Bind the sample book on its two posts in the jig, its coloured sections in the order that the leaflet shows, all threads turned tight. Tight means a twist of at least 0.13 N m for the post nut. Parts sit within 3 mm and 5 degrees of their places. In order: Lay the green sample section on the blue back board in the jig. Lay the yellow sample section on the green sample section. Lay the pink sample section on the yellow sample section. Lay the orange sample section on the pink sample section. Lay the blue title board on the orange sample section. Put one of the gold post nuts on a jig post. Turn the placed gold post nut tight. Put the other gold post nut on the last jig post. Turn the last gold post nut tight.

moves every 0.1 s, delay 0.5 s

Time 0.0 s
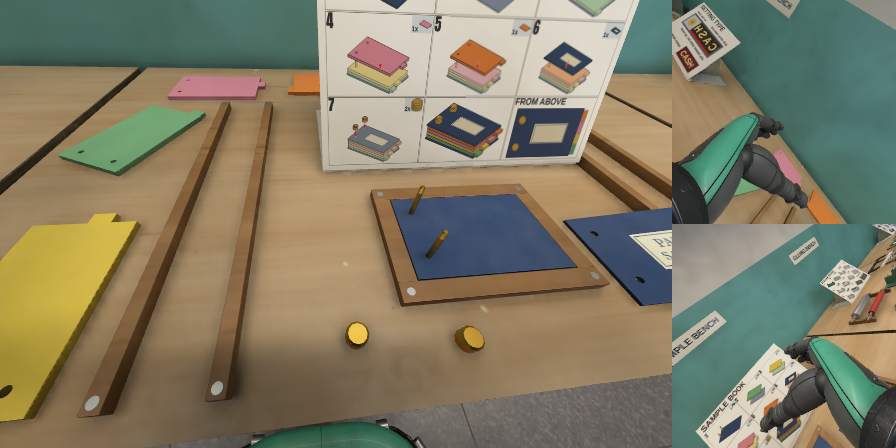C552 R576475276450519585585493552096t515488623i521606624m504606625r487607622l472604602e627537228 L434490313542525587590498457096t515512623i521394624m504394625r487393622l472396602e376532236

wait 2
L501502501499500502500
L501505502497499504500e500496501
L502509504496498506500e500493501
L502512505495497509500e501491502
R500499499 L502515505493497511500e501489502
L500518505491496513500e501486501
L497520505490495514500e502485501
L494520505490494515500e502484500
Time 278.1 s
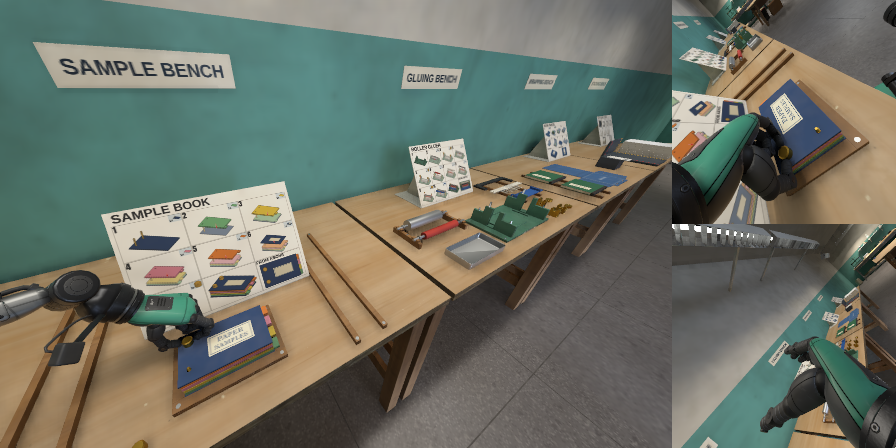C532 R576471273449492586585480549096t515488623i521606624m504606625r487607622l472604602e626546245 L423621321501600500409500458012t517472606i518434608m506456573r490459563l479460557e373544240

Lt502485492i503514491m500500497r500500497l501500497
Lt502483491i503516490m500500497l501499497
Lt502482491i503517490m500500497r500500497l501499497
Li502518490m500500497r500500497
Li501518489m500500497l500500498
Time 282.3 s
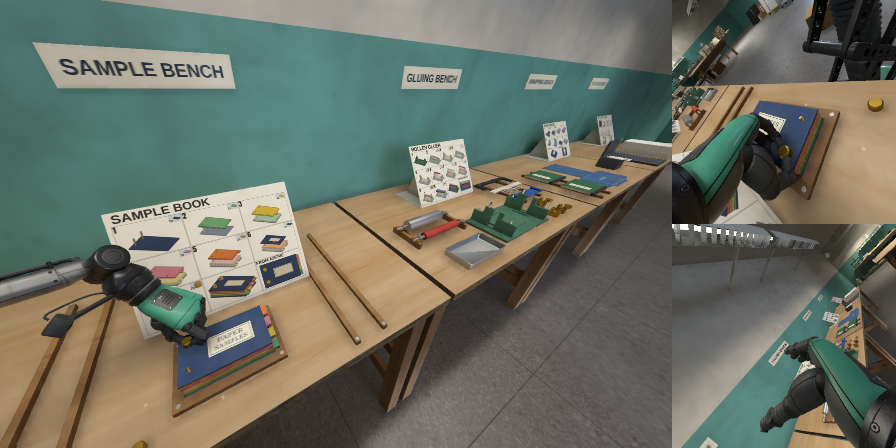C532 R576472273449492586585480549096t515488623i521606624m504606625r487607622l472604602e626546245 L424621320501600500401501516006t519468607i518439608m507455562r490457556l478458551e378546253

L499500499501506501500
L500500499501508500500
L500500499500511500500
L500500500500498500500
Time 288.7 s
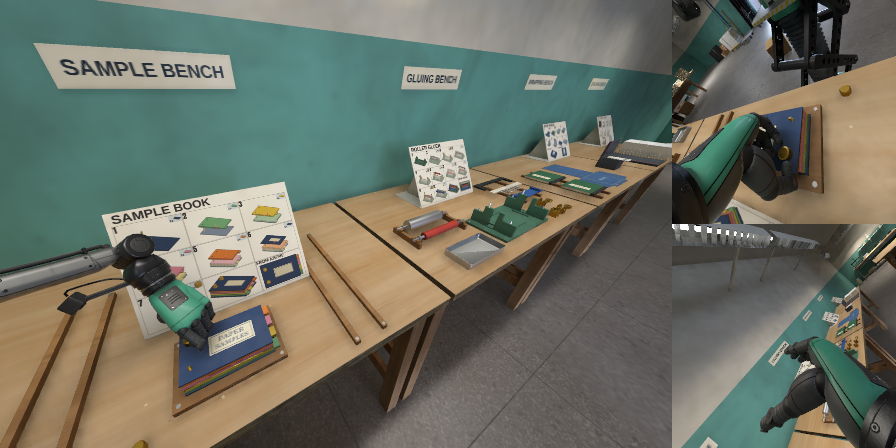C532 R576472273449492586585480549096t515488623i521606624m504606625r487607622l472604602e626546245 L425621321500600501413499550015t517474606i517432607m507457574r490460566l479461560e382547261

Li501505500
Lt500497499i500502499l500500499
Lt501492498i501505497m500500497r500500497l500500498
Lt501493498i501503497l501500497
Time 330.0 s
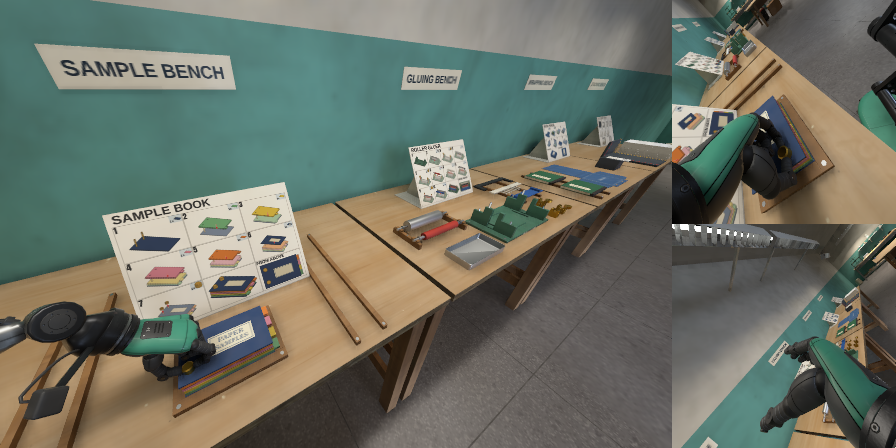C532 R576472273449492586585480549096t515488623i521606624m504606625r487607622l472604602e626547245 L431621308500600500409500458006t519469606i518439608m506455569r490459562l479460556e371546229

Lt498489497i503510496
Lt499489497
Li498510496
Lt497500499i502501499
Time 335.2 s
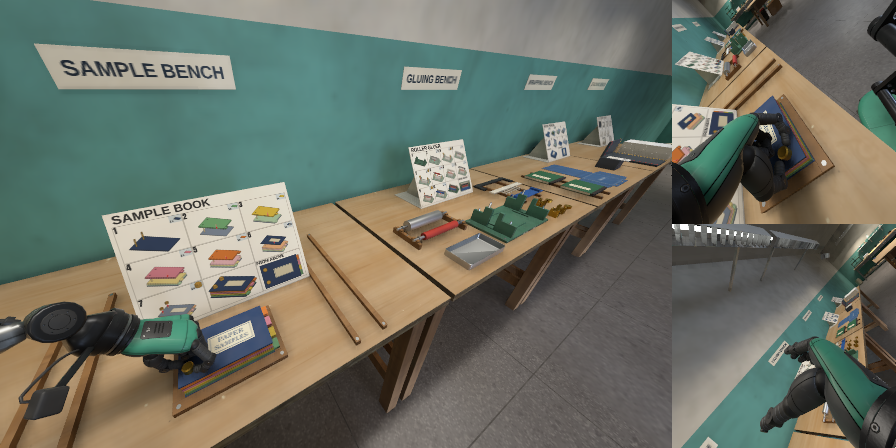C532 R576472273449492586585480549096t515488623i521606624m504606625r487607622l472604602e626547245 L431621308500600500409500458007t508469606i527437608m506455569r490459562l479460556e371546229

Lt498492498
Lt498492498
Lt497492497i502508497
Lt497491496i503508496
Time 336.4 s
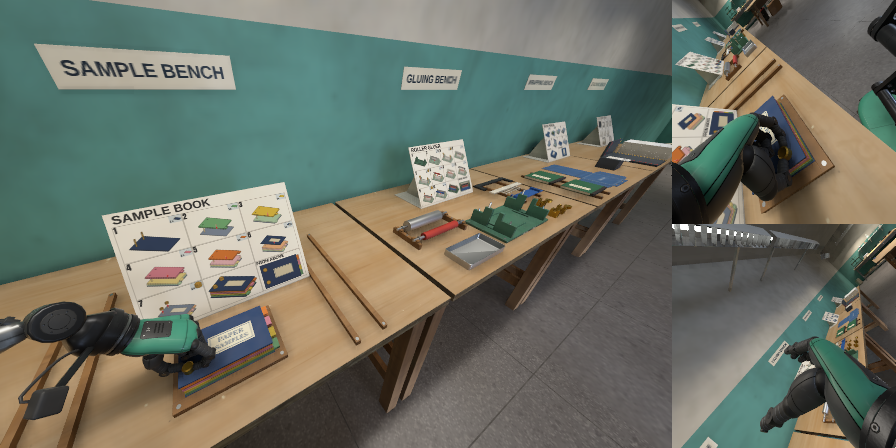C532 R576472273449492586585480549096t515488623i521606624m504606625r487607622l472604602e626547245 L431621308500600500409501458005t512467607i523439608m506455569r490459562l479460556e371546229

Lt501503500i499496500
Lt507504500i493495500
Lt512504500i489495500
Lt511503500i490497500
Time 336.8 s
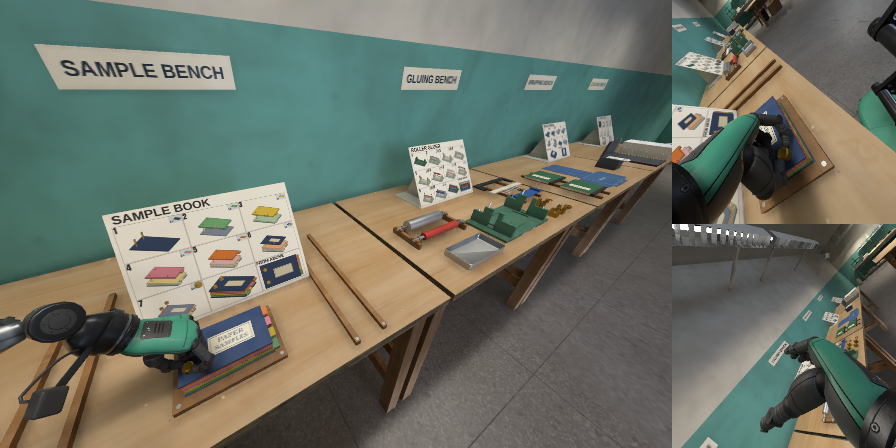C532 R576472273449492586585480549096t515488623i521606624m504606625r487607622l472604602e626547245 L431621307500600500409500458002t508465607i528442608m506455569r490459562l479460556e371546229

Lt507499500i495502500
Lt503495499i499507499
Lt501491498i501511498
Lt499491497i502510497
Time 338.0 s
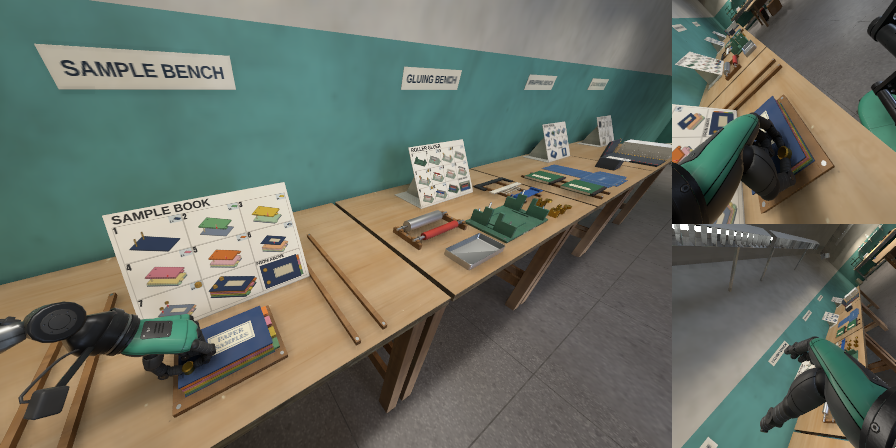C532 R576472273449492586585480549096t515488623i521606624m504606625r487607622l472604602e626547245 L431621308500600500409500458006t517468607i519439608m506455569r490459562l479460556e371546229

Lt497498500i502502500
Lt497501500i503499500
Lt496502500i503498500
Lt499503499i501497499
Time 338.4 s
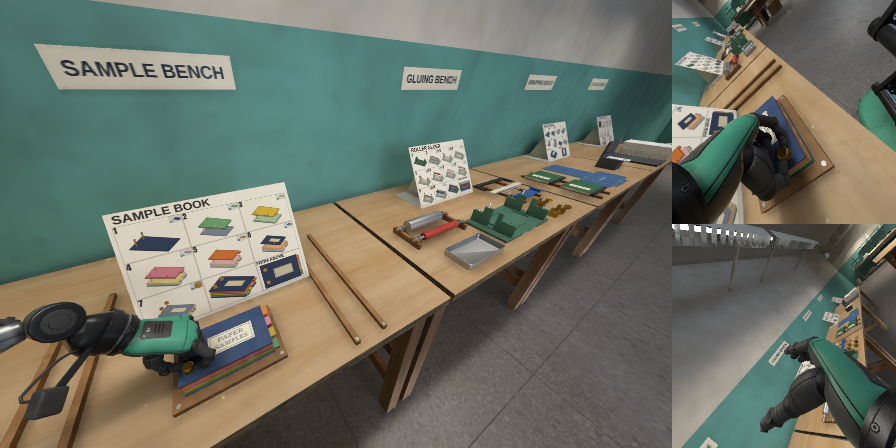C532 R576472273449492586585480549096t515488623i521606624m504606625r487607622l472604602e626547245 L431621307500600500409500458004t511467607i524440608m506455569r490459562l479460556e371546229

Lt505503499i496495499
Lt511504500i491495500
Lt512503500i489496500
Lt508501500i492500500
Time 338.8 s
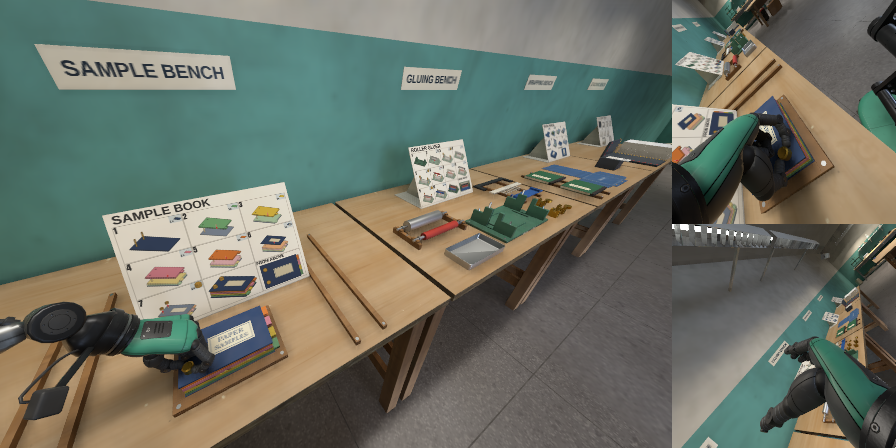C532 R576472273449492586585480549096t515488623i521606624m504606625r487607622l472604602e626547245 L431621308500600500409500458003t507466607i528441609m506455569r490459562l479460556e371546229

Lt504496499i497505499
Lt501492498i500510498
Lt501490497i502511497
Lt499492498
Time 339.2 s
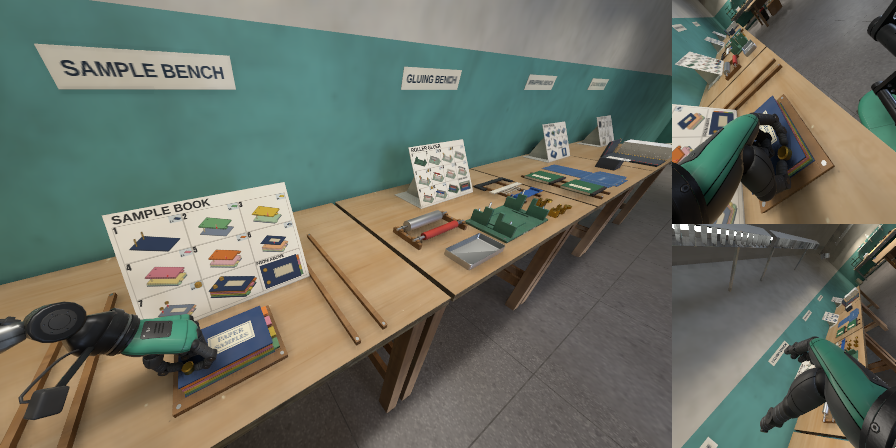C532 R576472273449492586585480549096t515488623i521606624m504606625r487607622l472604602e626547245 L431621308500600500409500458010t513470606i523435608m506455569r490459562l479460556e371546229

Lt498492498
Lt497492497i502508496
Lt497491496i503509496
Lt497491496i503509496
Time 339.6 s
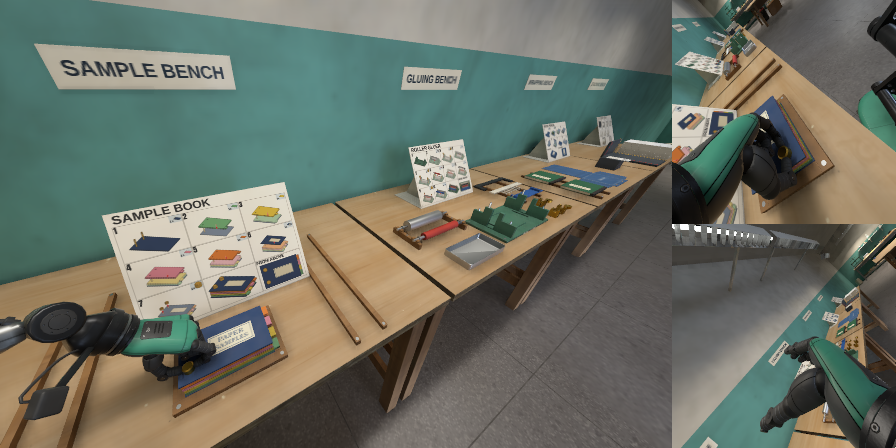C532 R576472273449492586585480549096t515488623i521606624m504606625r487607622l472604602e626547245 L431621307500600500409500458007t518469606i518439608m506455569r490459562l479460556e371546229

Lt497490496i503510496
Lt498489497i502510496
Li501510496
Lt501489497i499510496
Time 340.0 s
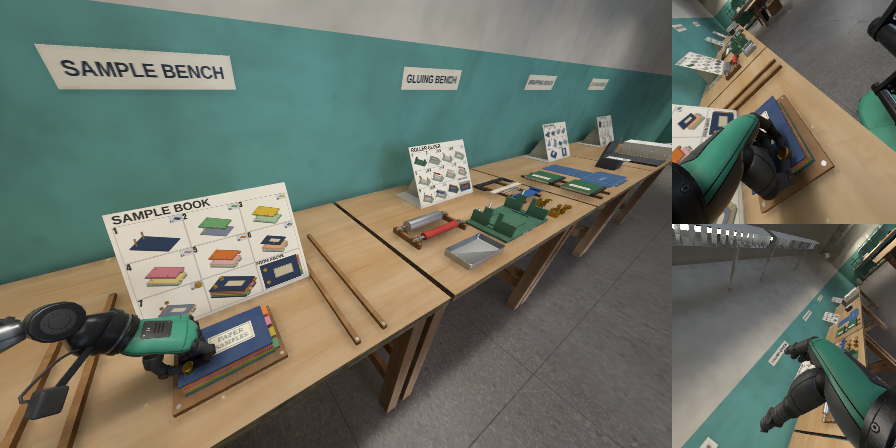C532 R576472273449492586585480549096t515488623i521606624m504606625r487607622l472604602e626547245 L431621308500600500409500458006t516468607i519439608m506455569r490459562l479460556e371546229

Lt497500499i502501499
Lt496502499i503498499
Lt498503499i502497499
Lt503503500i498495500
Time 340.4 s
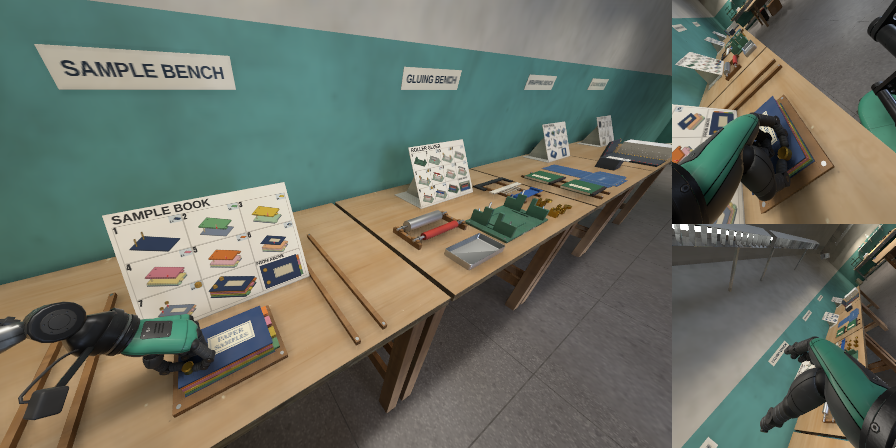C532 R576472273449492586585480549096t515488623i521606624m504606625r487607622l472604602e626547245 L431621307500600500409500458003t510467607i526440609m506455569r490459562l479460556e371546229

Lt508504500i492495500
Lt512504500i489496500
Lt510502500i491498500
Lt506498499i495503499
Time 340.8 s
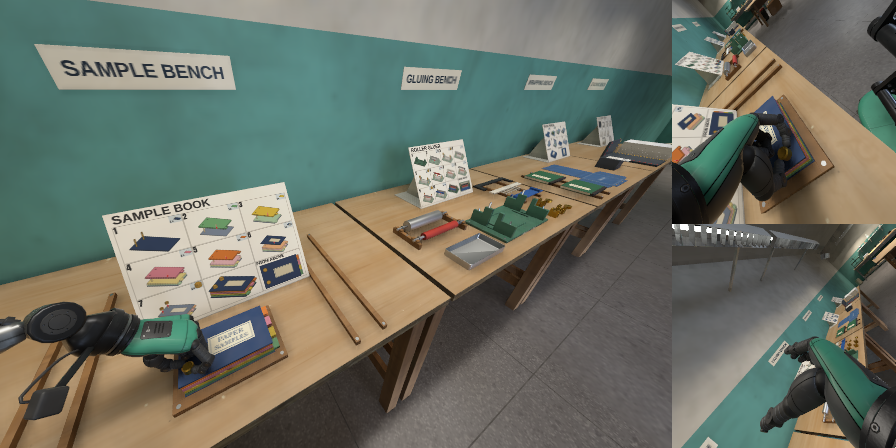C532 R576472273449492586585480549096t515488623i521606624m504606625r487607622l472604602e626547245 L431621307500600500409500458003t506466606i529440608m506455569r490459562l479460556e371546229

Lt502494498i499508498
Lt500491497i501511497
Lt499491498
Lt498492498
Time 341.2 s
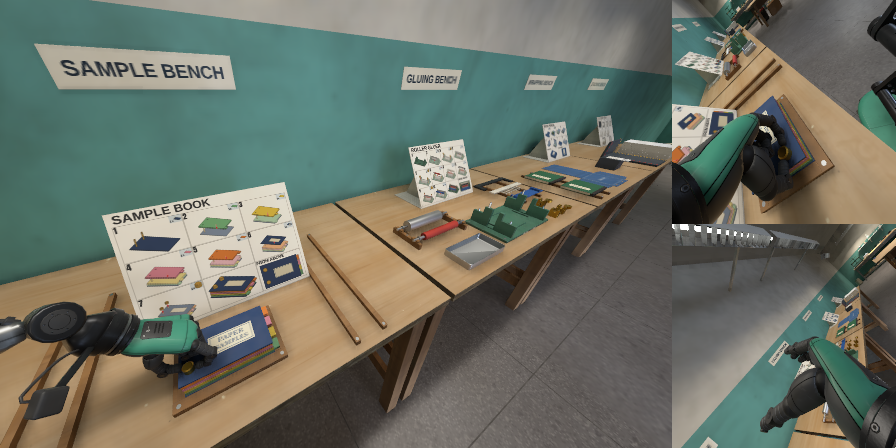C532 R576472273449492586585480549096t515488623i521606624m504606625r487607622l472604602e626547245 L431621308500600500409500458010t515471606i521435608m506455569r490459562l479460556e371546229

Li502508497
Lt497491497i503508497
Lt497491496i504509496
Lt497490496
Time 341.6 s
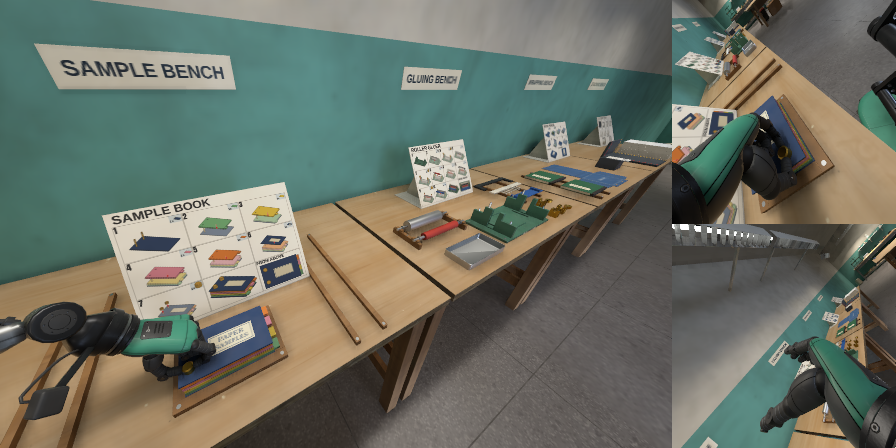C532 R576472273449492586585480549096t515488623i521606624m504606625r487607622l472604602e626547245 L431621307500600500409500458007t519469606i518439608m506455569r490459562l479460556e371546229

Lt498490496i502510496
Lt499489496i501510496
Lt499489496i500510496
Lt497498499i502502499
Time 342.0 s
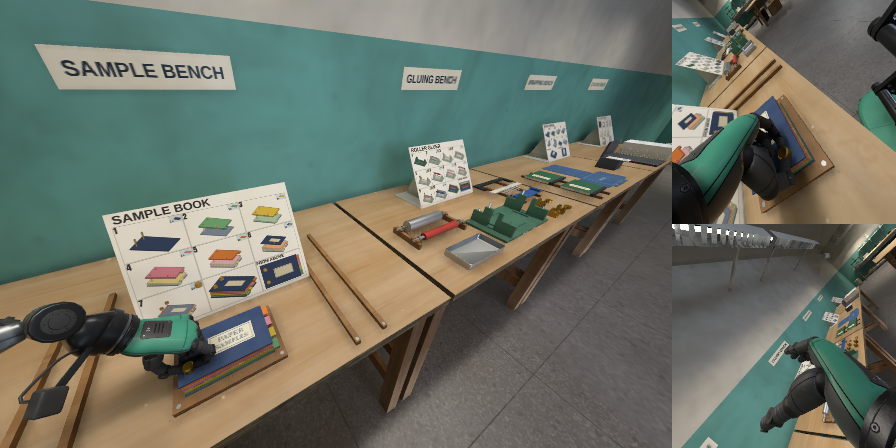C532 R576472273449492586585480549096t515488623i521606624m504606625r487607622l472604602e626547245 L431621308500600500409501458006t515468607i520439608m506455569r490459562l479460556e371546229

Lt496501500i503499500
Lt497503500i503497500
Lt500503500i500496500
Lt506504500i494495500
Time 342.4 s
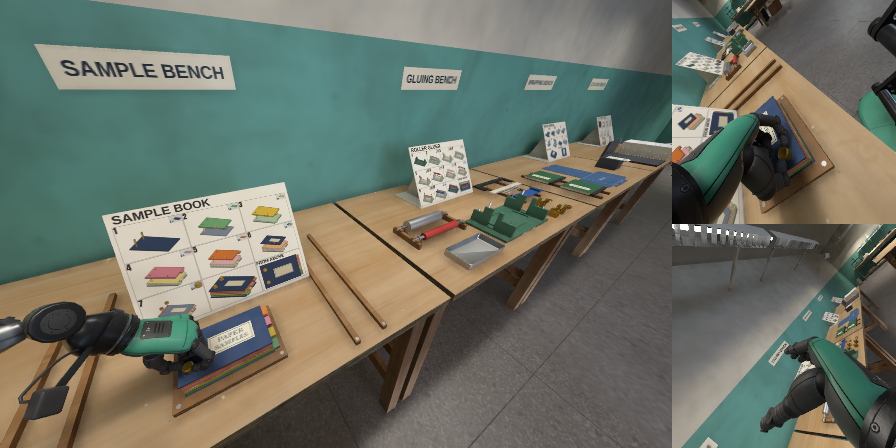C532 R576472273449492586585480549096t515488623i521606624m504606625r487607622l472604602e626547245 L431621308500600500409501458003t510466607i526441608m506455569r490459562l479460556e371546229

Lt511504500i489495500
Lt512503500i490497500
Lt508500499i494501499
L500500500t504495498i499506498
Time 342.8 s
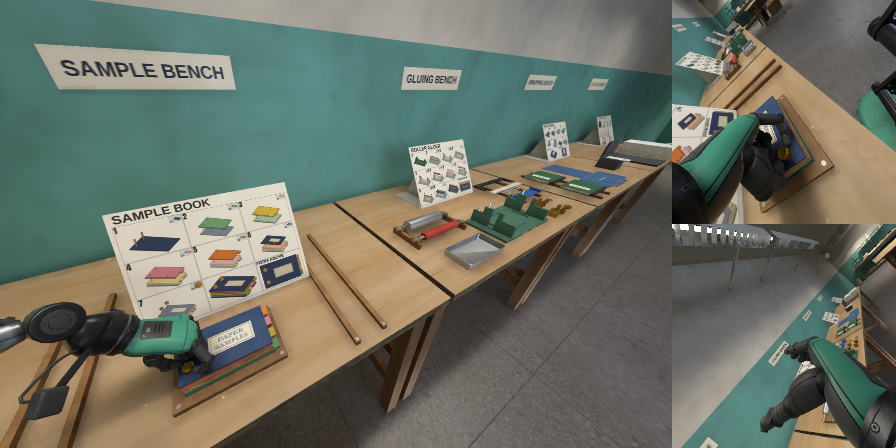C532 R576472273449492586585480549096t515488623i521606624m504606625r487607622l472604602e626547245 L431621308500600500409500458004t505467606i530440608m506455569r490459562l479460556e371546229

Lt501491497i501510497
Lt499491498i502510497
Lt498492498
hold
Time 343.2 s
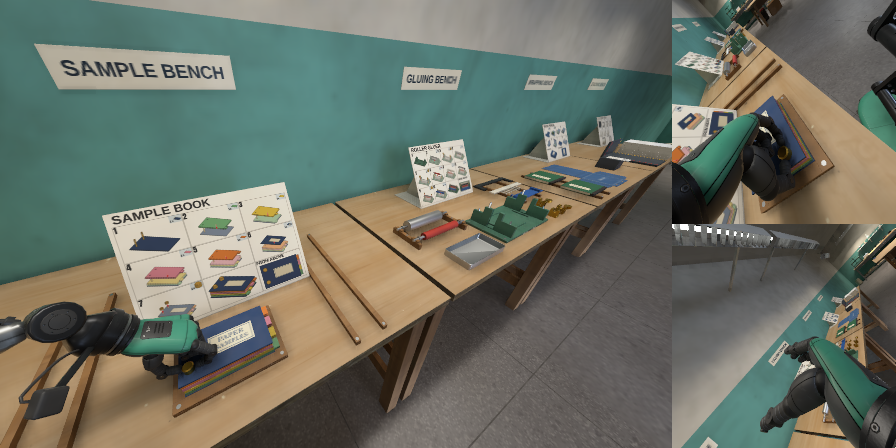C532 R576472273449492586585480549096t515488623i521606624m504606625r487607622l472604602e626547245 L431621308500600500409500458011t517471606i519434608m506455569r490459562l479460556e371546229

Lt498491497i502508497
Lt497491497i502509497
Lt497490496i502509496
Lt498490496i502510496
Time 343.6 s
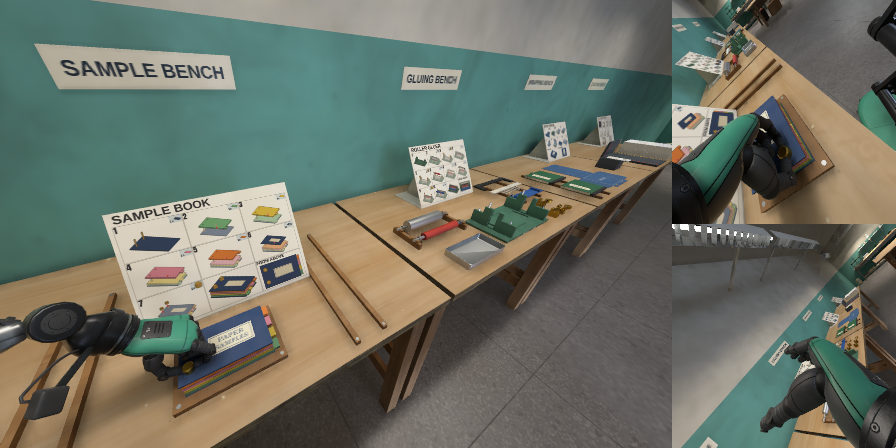C532 R576472273449492586585480549096t515488623i521606624m504606625r487607622l472604602e626547245 L431621308500600500409500458006t518469606i519439608m506455569r490459562l479460556e371546229

Lt499489496i502510496
hold
Lt497498500i503503500
Lt497500500i503500500
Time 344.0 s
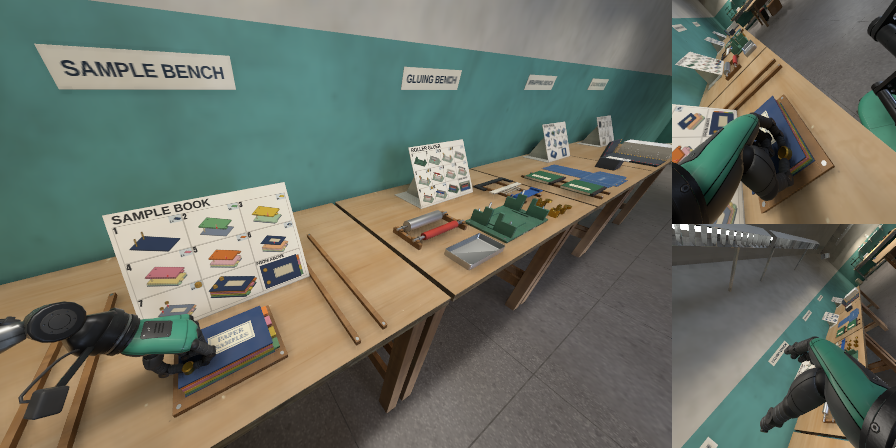C532 R576472273449492586585480549096t515488623i521606624m504606625r487607622l472604602e626547245 L431621308500600500409501458005t514468607i521439608m506455569r490459562l479460556e371546229

Lt496502500i503498500
Lt498502499i501497499
Lt504503499i497495499
Lt510504500i492495500
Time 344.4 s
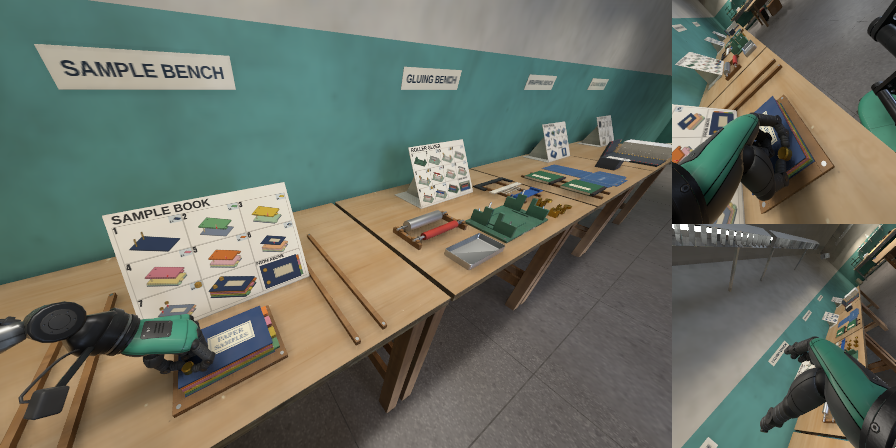C532 R576472273449492586585480549096t515488623i521606624m504606625r487607622l472604602e626547245 L431621308500600500409500458003t509466607i526441608m506455569r490459562l479460556e371546229

Lt513503500i489496500
Li492499500
Lt505497499i496504499
Lt501493498i500509498
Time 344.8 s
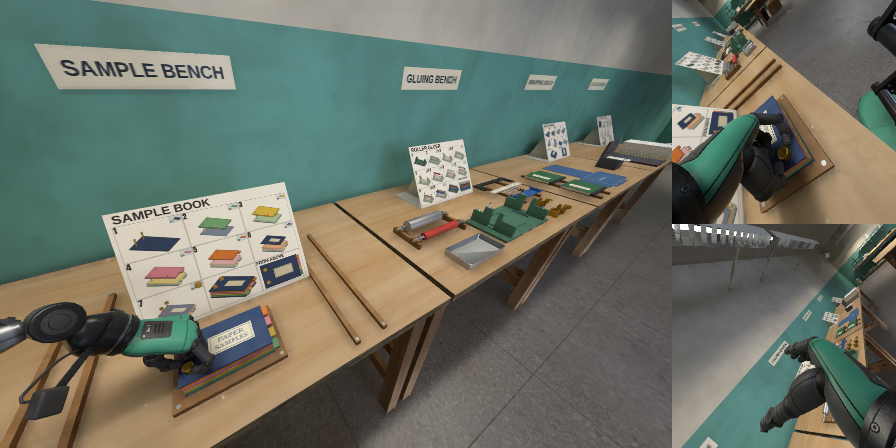C532 R576472273449492586585480549096t515488623i521606624m504606625r487607622l472604602e626547245 L431621307500600500409500458005t505467606i529439608m506455569r490459562l479460556e371546229

Lt500490497i501511497
Lt498492497
hold
Lt497492497i502508496
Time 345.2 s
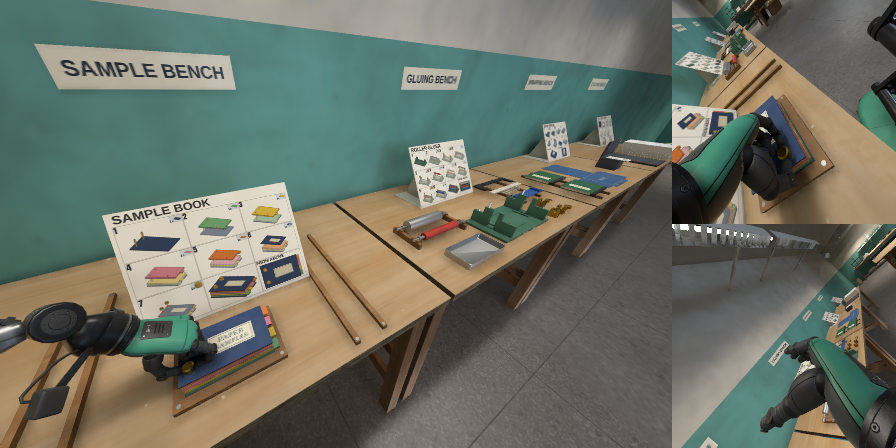C532 R576472273449492586585480549096t515488623i521606624m504606625r487607622l472604602e626547245 L431621308500600500409500458010t518471606i518435608m506455569r490459562l479460556e371546229

Lt497491497i503509496
Lt497491497i504509496
Lt497490497
Lt498489496i503510496
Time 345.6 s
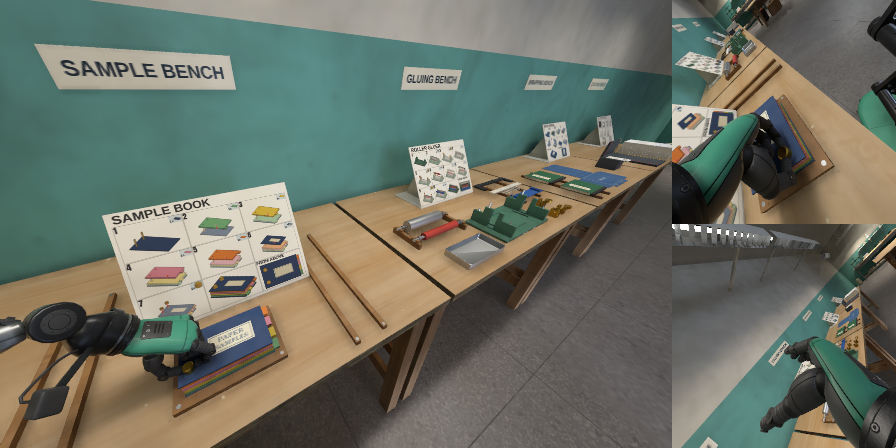C532 R576472273449492586585480549096t515488623i521606624m504606625r487607622l472604602e626547245 L431621308500600500409500458006t518469606i518439608m506455569r490459562l479460556e371546229

Lt498489496i501510496
hold
Lt497499500i501501500
Lt496502500i503498500
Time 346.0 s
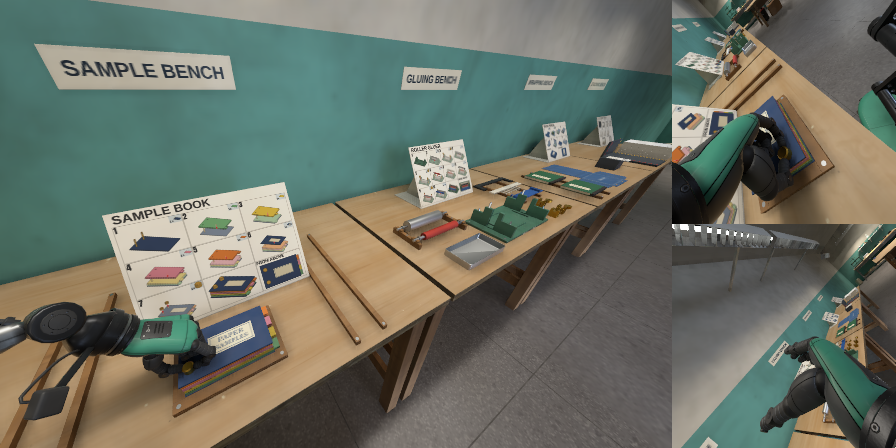C532 R576472273449492586585480549096t515488623i521606624m504606625r487607622l472604602e626547245 L431621308500600500409501458006t514468607i522439608m506455569r490459562l479460556e371546229

hold
Lt501503499i499496499
Lt508503500i494495500
Lt512504500i489495500
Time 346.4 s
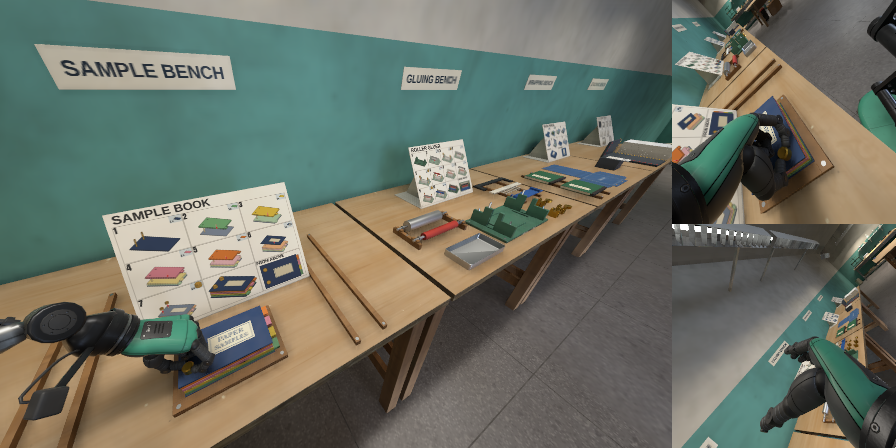C532 R576472273449492586585480549096t515488623i521606624m504606625r487607622l472604602e626547246 L431621307500600500409500458002t508466607i527441608m506455569r490459562l479460556e371546229

Lt511503500i490497500
Lt507499499i494502499
Lt503495498i499507498
Lt501491498i501511498
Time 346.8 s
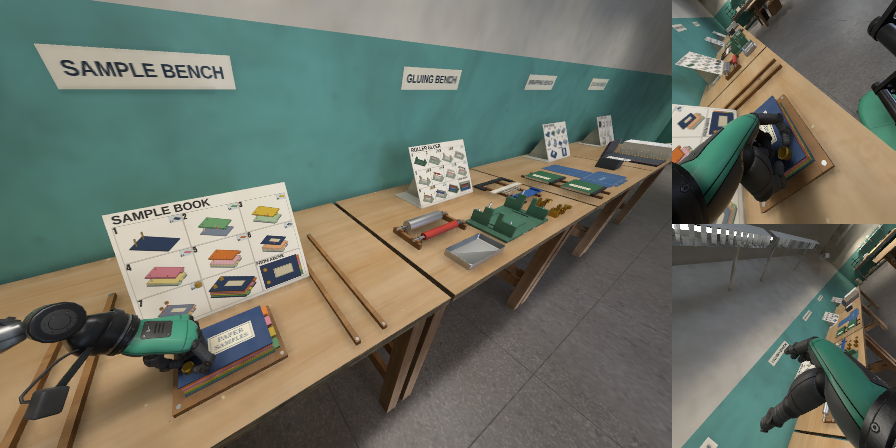C532 R576472273449492586585480549096t515488623i521606624m504606625r487607622l472604602e626547245 L431621308500600500409500458006t506468606i528438608m506455569r490459562l479460556e371546229

Lt499491498i502510498
Lt498492498
Li502508496
Lt497491497i502508496
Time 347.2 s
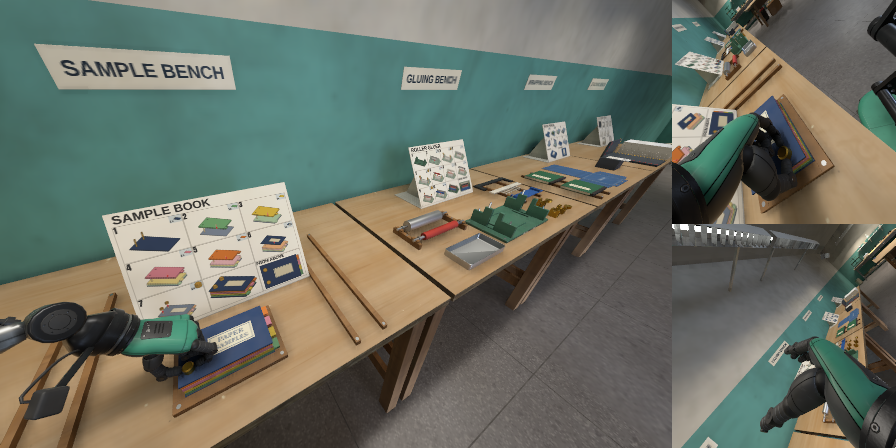C532 R576472273449492586585480549096t515488623i521606624m504606625r487607622l472604602e626547245 L431621308500600500409500458010t519470606i518436608m506455569r490459562l479460556e371546229

Lt497491496i503509496
Lt497490496i503509496
Lt498490496i503510496
Lt499489497
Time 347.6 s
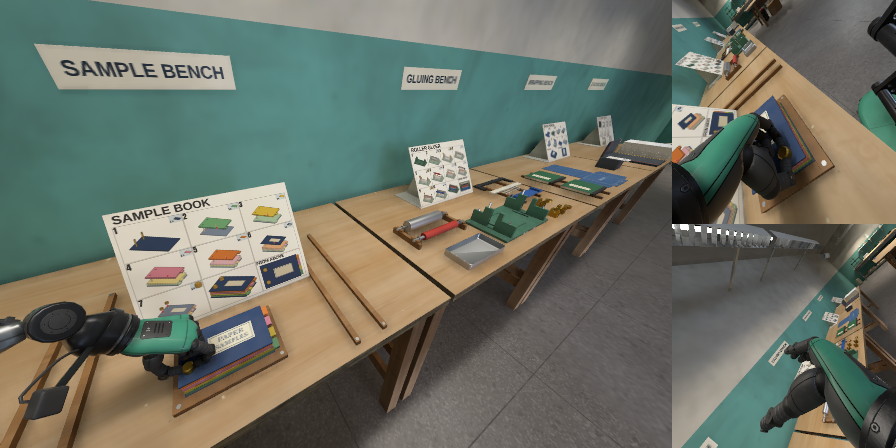C532 R576472273449492586585480549096t515488623i521606624m504606625r487607622l472604602e626547245 L431621308500600500409500458006t517469607i519439609m506455569r490459562l479460556e371546230

Li500510496
Lt497498499i501502499
Lt497501499i503499499
Lt496503499i503497499
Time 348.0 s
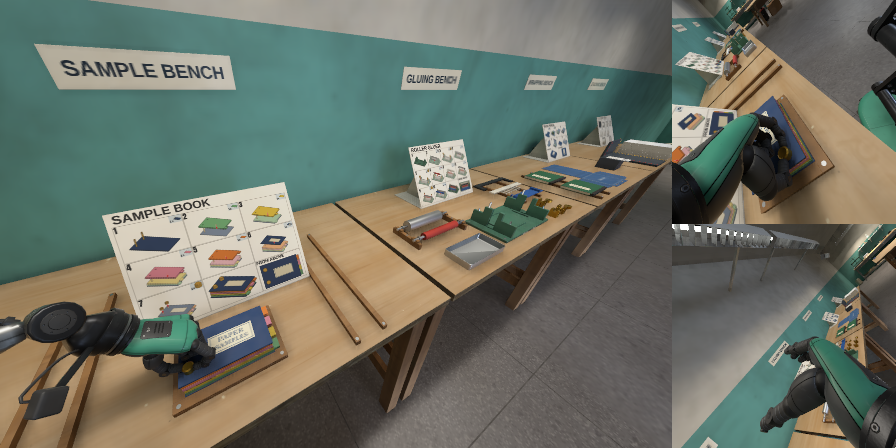C532 R576472273449492586585480549096t515488623i521606624m504606625r487607622l472604602e626547245 L431621308500600500409501458005t512468607i523439609m506455569r490459562l479460556e371546229

Lt499503500i501497500
Lt505503500i496495500
Lt510503500i490495500
Lt512503500i489496500
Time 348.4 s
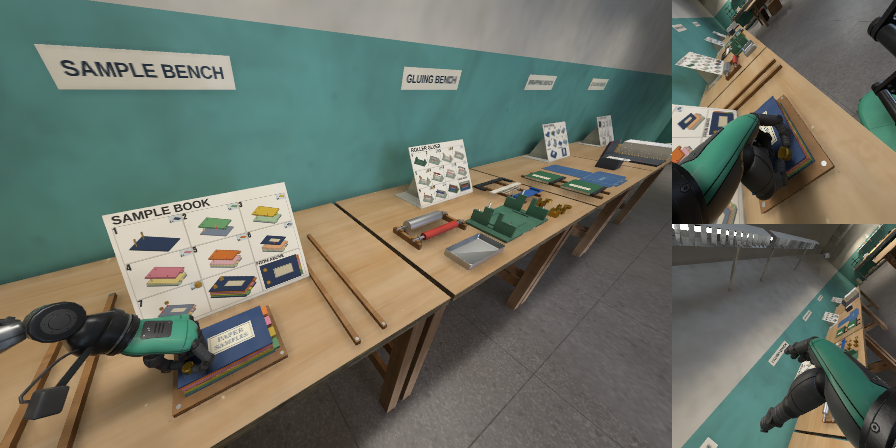C532 R576472273449492586585480549096t515488623i521606624m504606625r487607622l472604602e626547245 L431621307500600500409500458002t508465607i528442608m506455569r490459562l479460556e371546229

Lt509501500i493500500
Lt504497499i497505499
Lt501492498i500510498
Lt500490497i501511497
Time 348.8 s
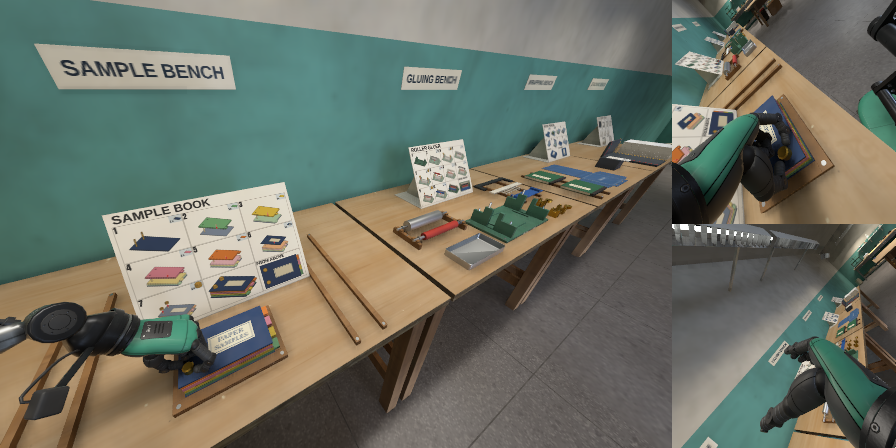C532 R576472273449492586585480549096t515488623i521606624m504606625r487607622l472604602e626547245 L431621307500600500409500458007t509469606i527437608m506455569r490459562l479460556e371546229

Lt499492497
Lt498492497
Lt497492497i502508497
Lt497491496i503509496
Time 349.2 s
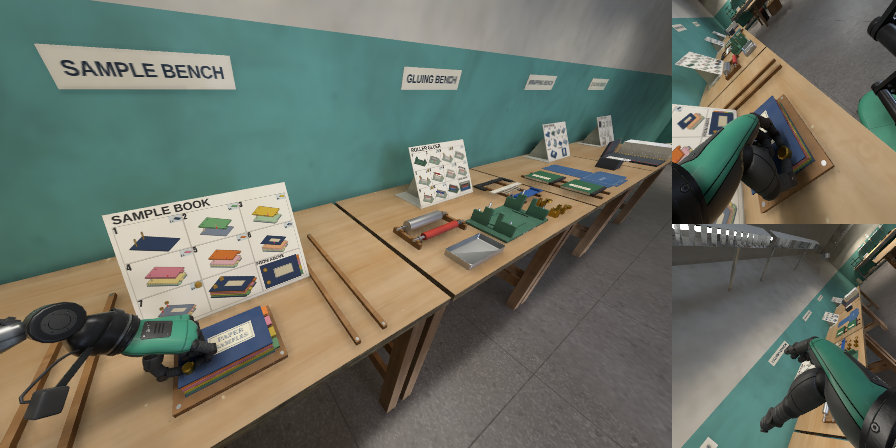C532 R576472273449492586585480549096t515488623i521606624m504606625r487607622l472604602e626547245 L431621308500600500409500458008t519470606i518437608m506455569r490459562l479460556e371546229

Lt497490496i504509496
Lt498490496i504509496
Lt498489497i502510496
Li500510496
Li499510496
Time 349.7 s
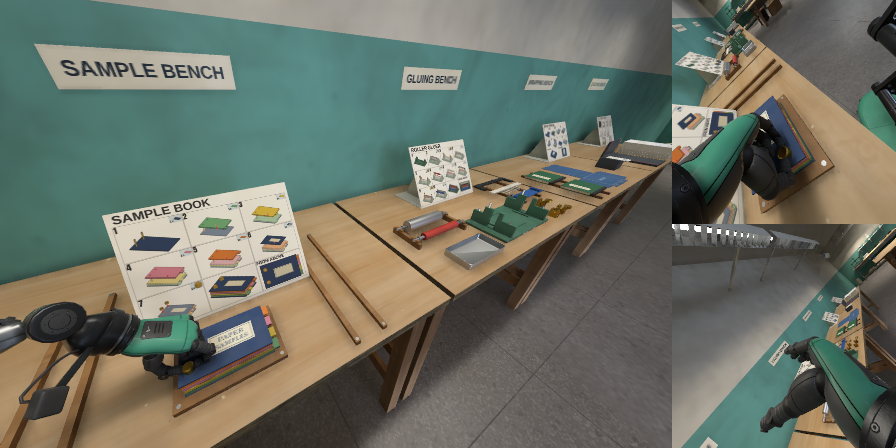C532 R576472273449492586585480549096t515488623i521606624m504606625r487607622l472604602e626547245 L431621308500600500409500458006t516468607i518439608m506455569r490459562l479460556e371546229

Lt497500499i503501499
Lt496502499i503498499
Lt497503499
Lt502503500i498495500
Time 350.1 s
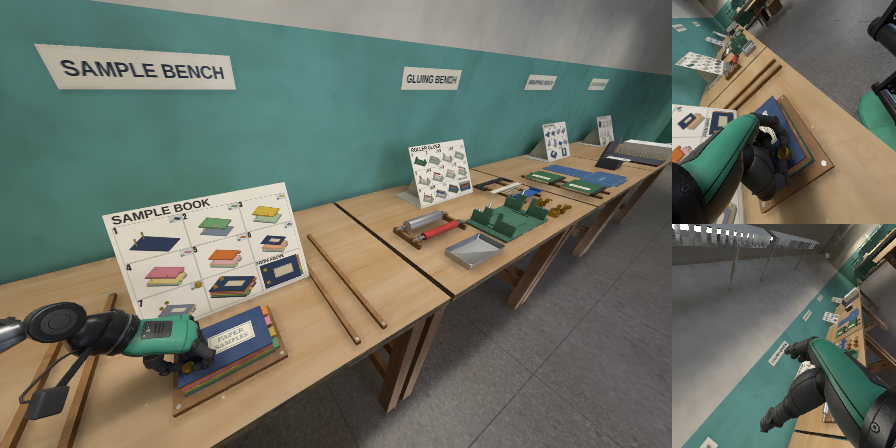C532 R576472273449492586585480549096t515488623i521606624m504606625r487607622l472604602e626547245 L431621308500600500409500458004t511467607i525440608m506455569r490459562l479460556e371546229

Lt509504500i493495500
Lt513503500i489495500
Lt511502500i491498500
Lt506498499i495503499
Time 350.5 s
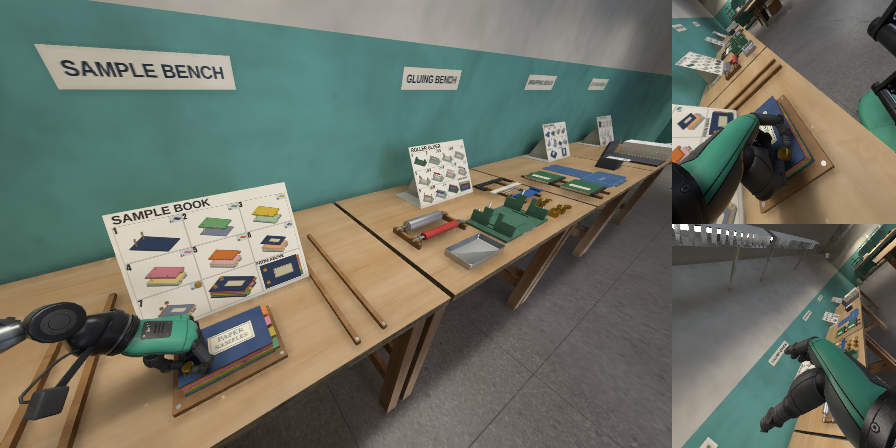C532 R576472273449492586585480549096t515488623i521606624m504606625r487607622l472604602e626547245 L431621307500600500409500458002t507466606i529441608m506455569r490459562l479460556e371546229

Lt501494498i499508498
Lt500491497i501511497
Lt498491498
Li501508497
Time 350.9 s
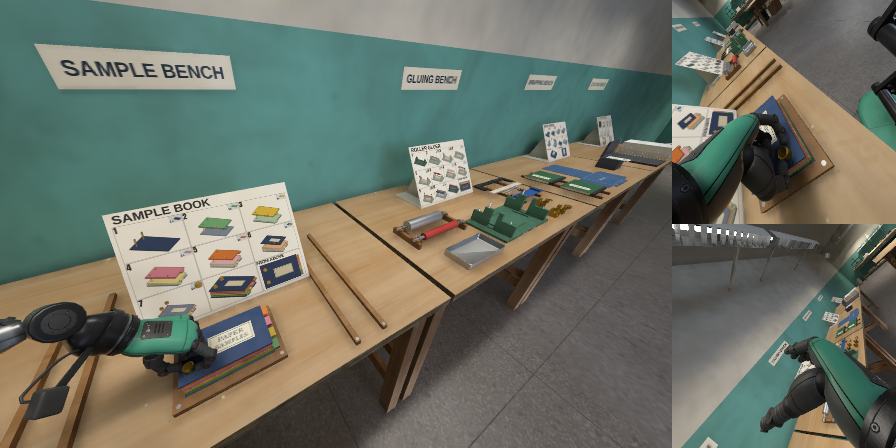C532 R576472273449492586585480549096t515488623i521606624m504606625r487607622l472604602e626547245 L431621308500600500409500458010t513470606i523435608m506455569r490459562l479460556e371546229

Lt498492497i502508497
Lt498491497i503509497
Lt497491496i504509496
Lt497490496
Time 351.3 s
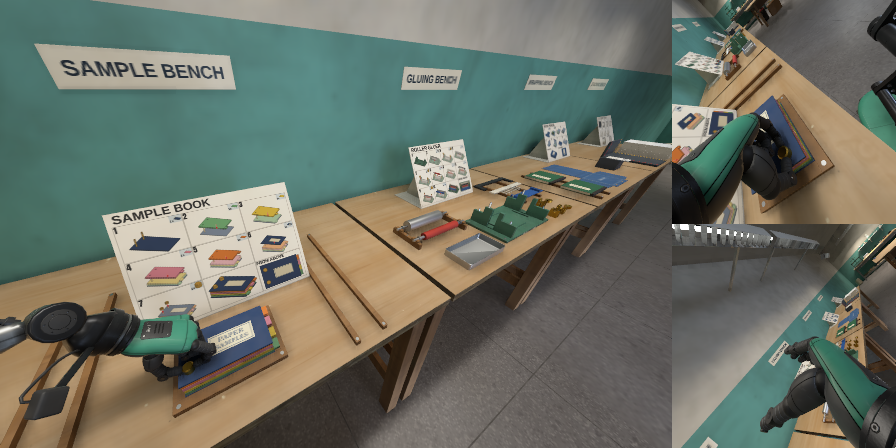C532 R576472273449492586585480549096t515488623i521606624m504606625r487607622l472604602e626547245 L431621308500600500409500458006t518469606i518439608m506455569r490459562l479460556e371546229

Lt497490496i502510496
Lt498489496i501510496
Li500510496
Lt497498500i502502500
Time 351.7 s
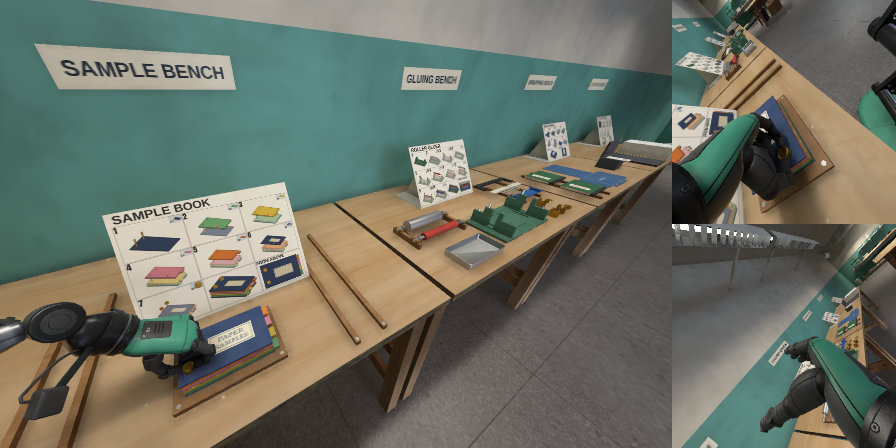C532 R576472273449492586585480549096t515488623i521606624m504606625r487607622l472604602e626547245 L431621308500600500409501458006t516468607i520439608m506455569r490459562l479460556e371546229

Lt497501500i503499500
Lt497502500i503497500
Lt500503499i500496499
Lt506504500i495495500
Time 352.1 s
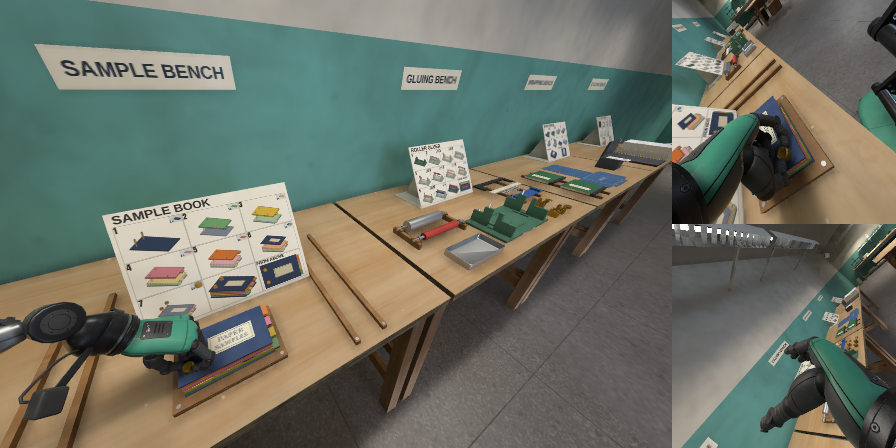C532 R576472273449492586585480549096t515488623i521606624m504606625r487607622l472604602e626547246 L431621307500600500409500458003t509466607i526441608m506455569r490459562l479460556e371546229

Lt511504500i490495500
Lt512503500i490497500
Lt508500499i493501499
Lt504495499i498506499
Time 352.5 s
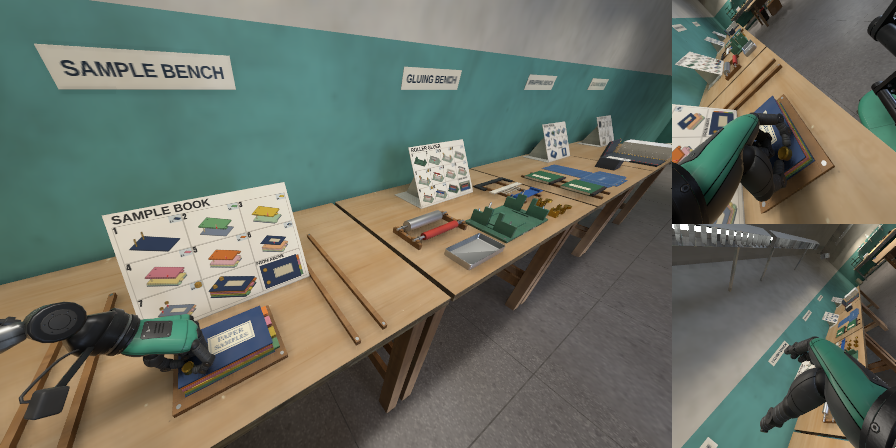C532 R576472273449492586585480549096t515488623i521606624m504606625r487607622l472604602e626547245 L431621308500600500409500458004t506467607i529440608m506455569r490459562l479460556e371546229

Lt501491498i501510498
Lt499491498i502510497
Lt498492498
Lt498492497
